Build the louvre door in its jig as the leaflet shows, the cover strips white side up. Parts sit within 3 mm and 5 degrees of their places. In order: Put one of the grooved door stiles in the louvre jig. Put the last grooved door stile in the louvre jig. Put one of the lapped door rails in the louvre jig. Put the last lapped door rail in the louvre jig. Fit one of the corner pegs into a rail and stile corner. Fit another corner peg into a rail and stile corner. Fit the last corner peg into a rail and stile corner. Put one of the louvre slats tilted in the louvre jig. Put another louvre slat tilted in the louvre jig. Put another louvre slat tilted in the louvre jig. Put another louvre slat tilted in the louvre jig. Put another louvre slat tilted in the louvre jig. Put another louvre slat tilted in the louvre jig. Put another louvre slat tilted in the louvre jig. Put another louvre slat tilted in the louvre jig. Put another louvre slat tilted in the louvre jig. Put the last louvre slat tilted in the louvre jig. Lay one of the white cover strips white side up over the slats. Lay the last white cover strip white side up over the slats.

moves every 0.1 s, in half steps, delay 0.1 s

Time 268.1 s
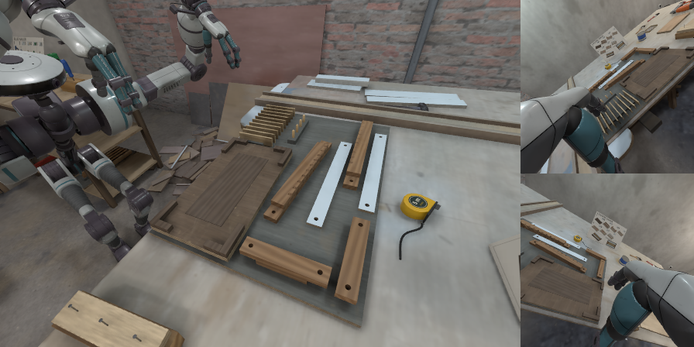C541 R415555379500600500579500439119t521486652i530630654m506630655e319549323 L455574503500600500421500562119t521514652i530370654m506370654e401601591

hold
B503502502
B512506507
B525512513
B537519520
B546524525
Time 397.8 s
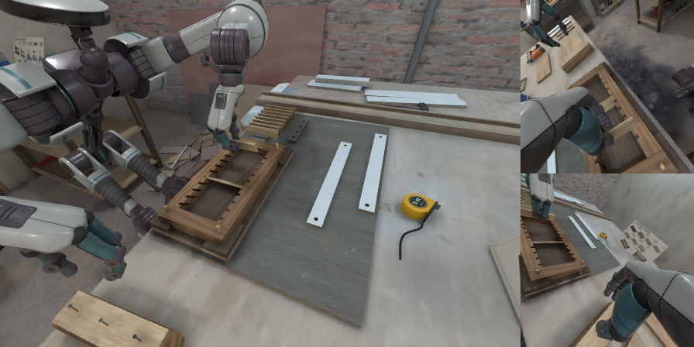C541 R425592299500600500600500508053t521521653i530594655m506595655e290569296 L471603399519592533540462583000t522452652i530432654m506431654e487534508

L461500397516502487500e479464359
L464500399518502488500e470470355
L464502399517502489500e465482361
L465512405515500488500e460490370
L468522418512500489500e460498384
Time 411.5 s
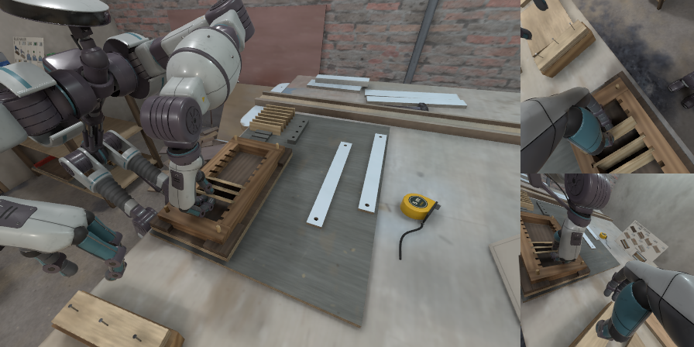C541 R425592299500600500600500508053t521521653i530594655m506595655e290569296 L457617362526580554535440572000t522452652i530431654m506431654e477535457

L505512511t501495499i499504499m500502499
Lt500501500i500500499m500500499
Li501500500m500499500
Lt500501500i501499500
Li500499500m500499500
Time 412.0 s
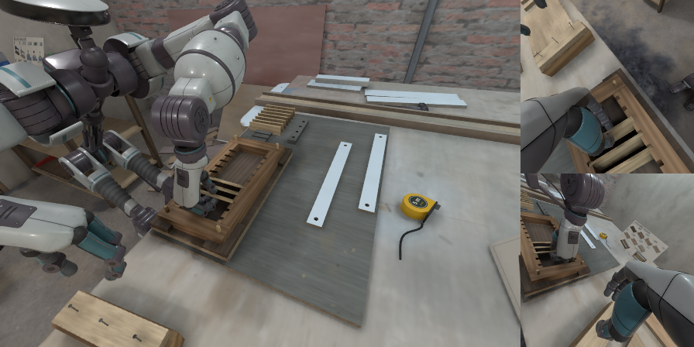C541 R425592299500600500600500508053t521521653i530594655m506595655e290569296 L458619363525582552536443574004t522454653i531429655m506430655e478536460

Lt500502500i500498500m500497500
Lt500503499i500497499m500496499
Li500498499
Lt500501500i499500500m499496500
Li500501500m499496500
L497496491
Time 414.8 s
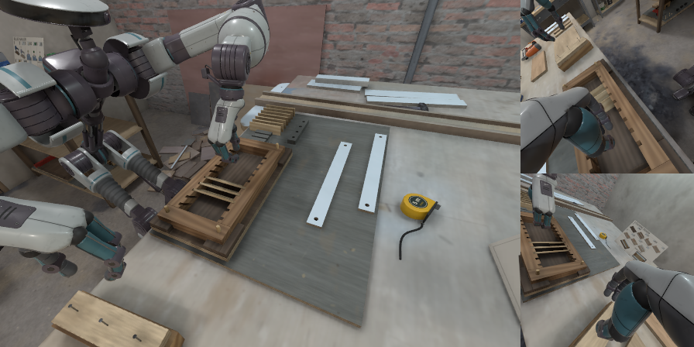C541 R425592299500600500600500508053t521521653i530594655m506595655e290569296 L475611410513595527541470586011t521458653i530426655m506426655e487543528

L543500608486500507500e471540640
L543498608486500510500e464546633
L542500610486500510500e456546627
L540498609487500508500e450542618
L541498607487500508500e445536608
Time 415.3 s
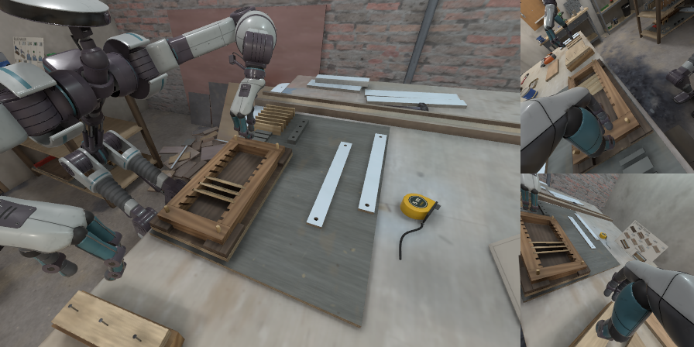C541 R425592299500600500600500508053t521521653i530594655m506595655e290569296 L485610436507599513543485589011t521458653i530426655m506426655e476555564

L541500607486500510500e442536601
L541506604487498508500e440536590
L536518594488498507500e444530576
L524534562492500504500
L513540528
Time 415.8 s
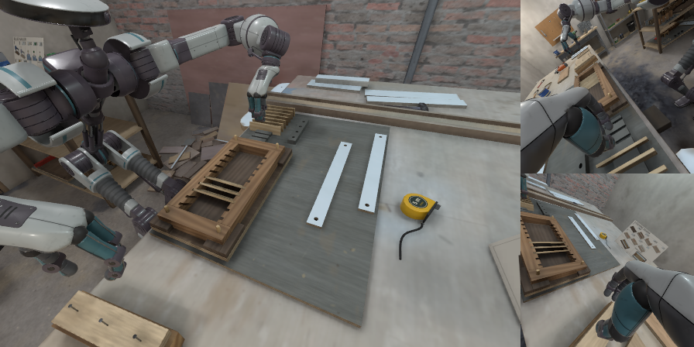C541 R425592299500600500600500508053t521521653i530594655m506595655e290569296 L494614464501600499543501590011t521458653i530426655m506426655e461564586

L504528505
L501510498502500501500
hold
hold
hold
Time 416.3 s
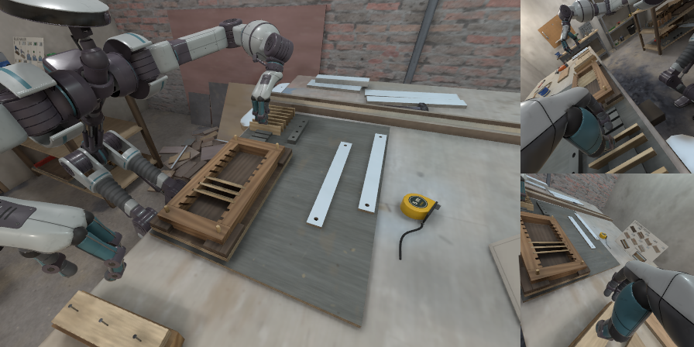C541 R425592299500600500600500508053t521521653i530594655m506595655e290569296 L495618464500600499543501590011t521458653i530426655m506426655e461565586

hold
hold
L500514500
L502528501
L502532501
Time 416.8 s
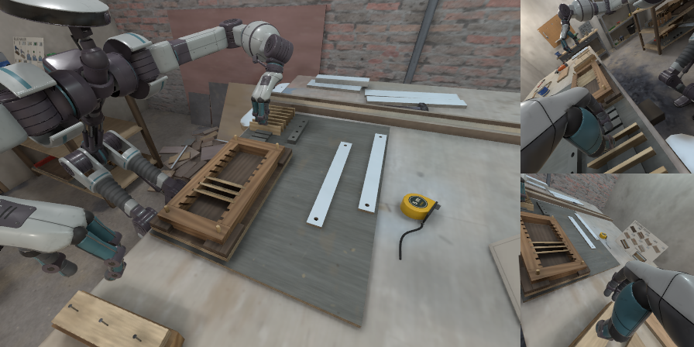C541 R424592299500600500600500508053t521521653i530594655m506595655e290569296 L495621465500600500543500590011t521458653i530426655m506426655e461566586

L500526500
L497516501
Lt500501500
Lt500502500
L502500501t500499500i500501500m500502500
Lt500496500i500505500m500505500
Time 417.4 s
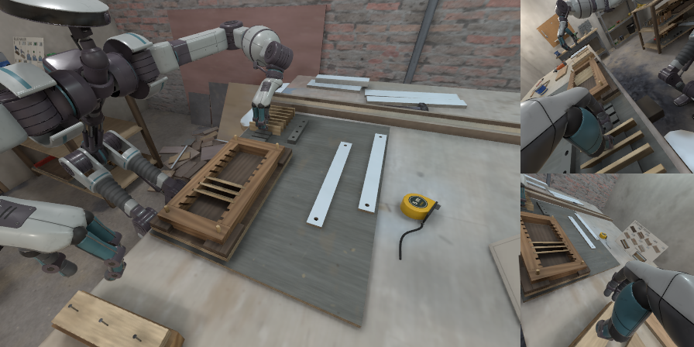C541 R425592299500600500600500508053t521521653i530594655m506595655e290569296 L495624465500600500543500590010t521457653i530426655m506426655e461567586

Lm500505500
Lt500496500i500505500m500505500
Lt500501500i500501500m500501500
Lt501492497i500505498m501503498
Lt502483494i499510496m501506497
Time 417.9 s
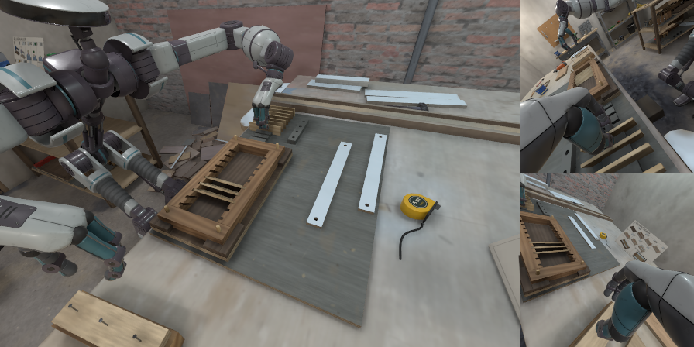C541 R425592299500600500600500508053t521521653i530594655m506595655e290569296 L495624465500600500543500590004t521455653i530430655m505430655e461567586

Lt502477491i499514494m501508496
hold
hold
L500470500
L499440497
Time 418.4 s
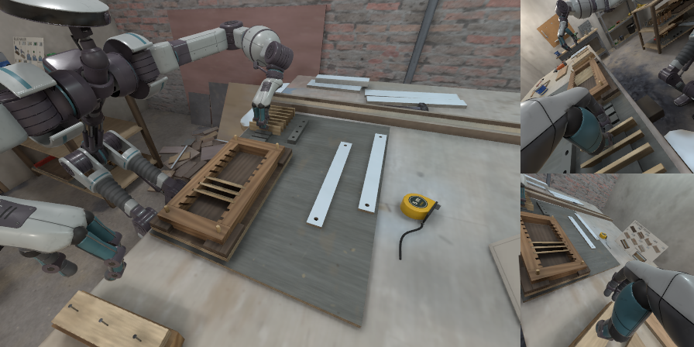C541 R425592299500600500600500508053t521521653i530594655m506595655e290569296 L495624465500600500543500590001t522452652i530431654m506431655e461567586

L493418481502500497500e512468486
L485416461505500496500
L474434432511500495500
L465462409514500493500
L461484397516502491500e558458409
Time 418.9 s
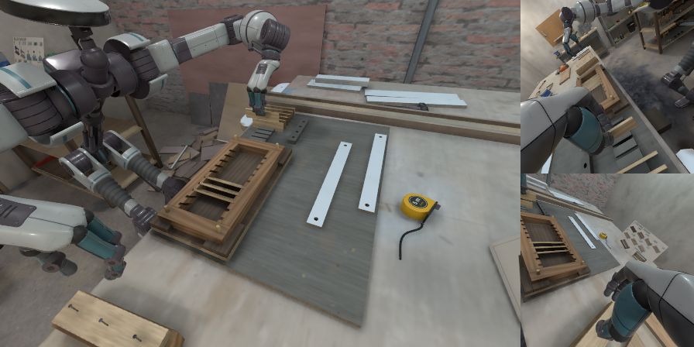C541 R424592299500600500600500508053t521521653i530594655m506595655e290569296 L491605454503600505543494590000t522452652i530431654m506431655e469558575

L459494396513502492500e553450403
L459498396513500492500
L458500397514500490500
L459500396514500490500e540456382
L460500394511500491500e531452374
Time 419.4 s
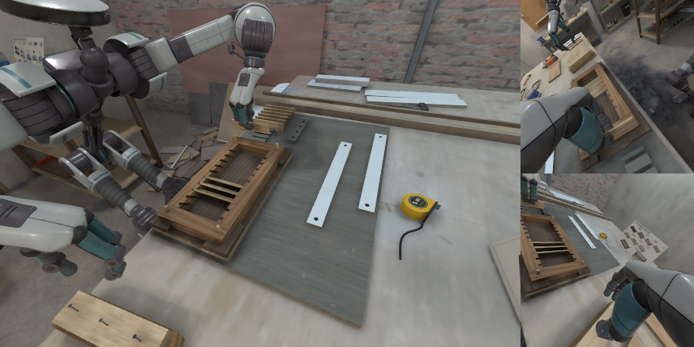C541 R425592299500600500600500508053t521521653i530594655m506595655e290569296 L481603427511597519542478588000t522452652i530431654m506431655e483545545

L459498396511502491500e524454371
L458500397514502490500e517458367
L459498396514500490500e509460361
L459500396514500490500e500464363
L459500396511502491500e490466364
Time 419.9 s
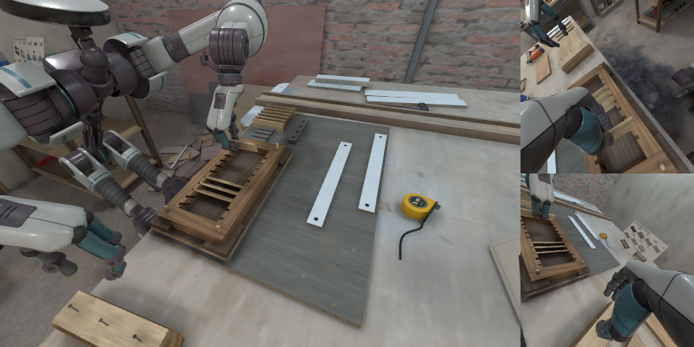C541 R425592299500600500600500508053t521521653i530594655m506595655e290569296 L470603399519593532540462584000t522452652i530431654m506431655e487534508

L459502396511502491500e483472361
L458502397514500490500e474476362
L458500397514500490500e465480361
L459500396514502490500e458484366
L459502396511502491500e450490366
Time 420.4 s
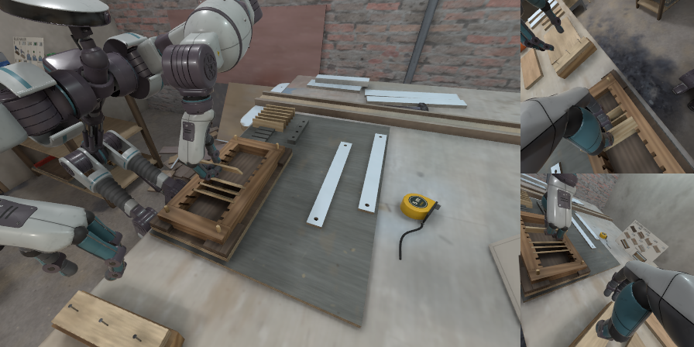C541 R425592299500600500600500508053t521521653i530594655m506595655e290569296 L460603371527585545537448577000t522452652i530431654m506431655e479528470

L460510401511502491500t503480493m500509496e446498375
L466520415511502491500e449510389
L479534445507500493500e467516427
L492540476502500497500e489520466
L501526496e499512490
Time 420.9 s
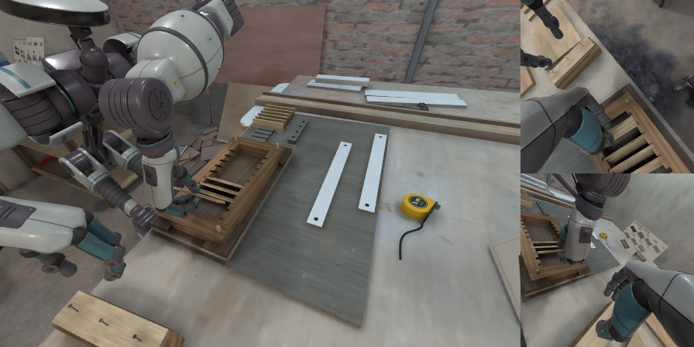C541 R424592298500600500600500508053t521521653i530594655m506595655e290569296 L452608350532578553533438571000t522452652i530431654m506431655e469531446

hold
hold
hold
hold
hold
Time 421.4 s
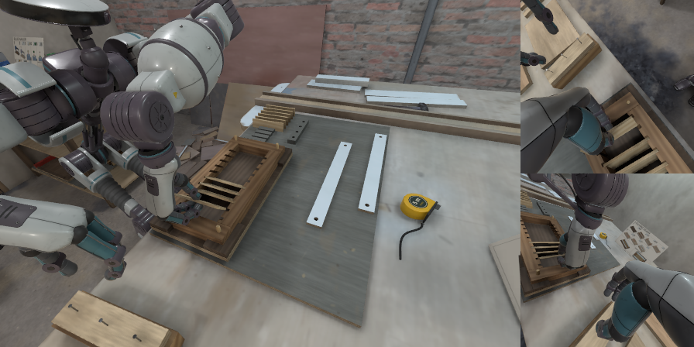C541 R424592299500600500600500508053t521521653i530594655m506595655e290569296 L452610350533579552533438571000t522452652i530431654m506431655e469531446

hold
hold
hold
L501508506499502502500
L503516509501504503500
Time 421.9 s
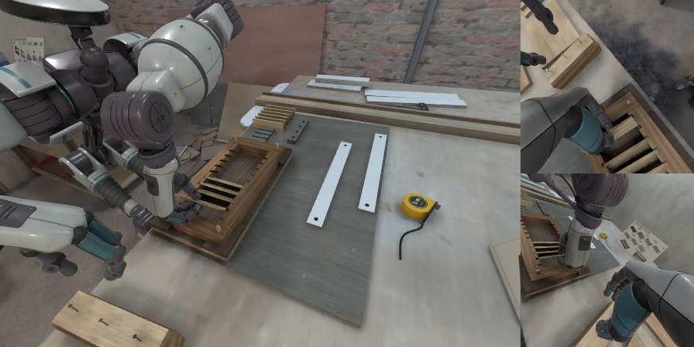C541 R424592299500600500600500508053t521521653i530594655m506595655e290569296 L452610350533579552534439572000t522452652i530431654m506431655e469531446

L505516511
L504512508
L498506506
L494504506
L501504506501496506500
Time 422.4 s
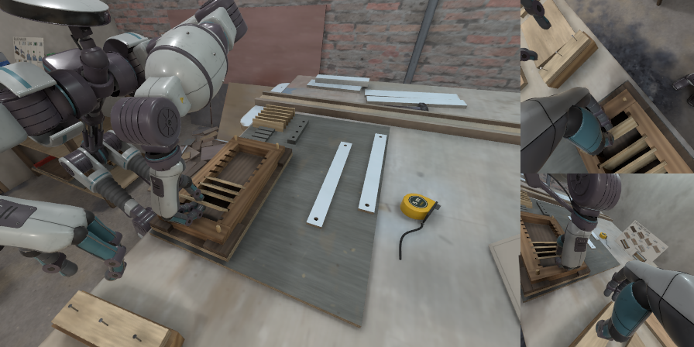C541 R424592299500600500600500508053t521521653i530594655m506595655e290569296 L452613352532579552535439571000t521452652i530431654m506431655e471533448

L510506507501492510500
L512510511499494509500
L509510511498496506500t502485495i500511496m500507497
L504506508498498503500t500495499i500504499m500502499
Lt500501500i500499500m500499500
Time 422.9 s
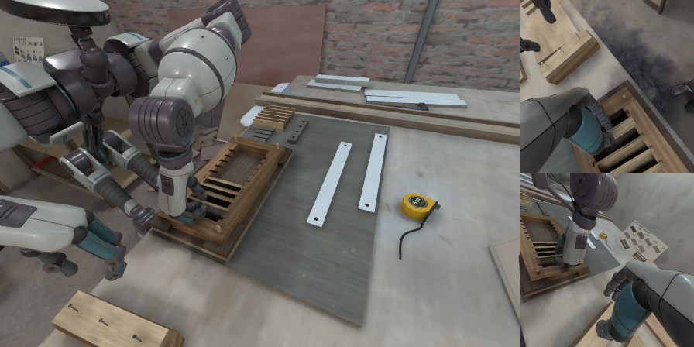C541 R425592299500600500600500508053t521521653i530594655m506595655e290569296 L454615354525581552536442573001t521452653i530431654m505431655e474536451

hold
Li500499500m500499500
Lt500500499i500499500m500498500
Lt500502500i500497500m500495500
Lt500503499
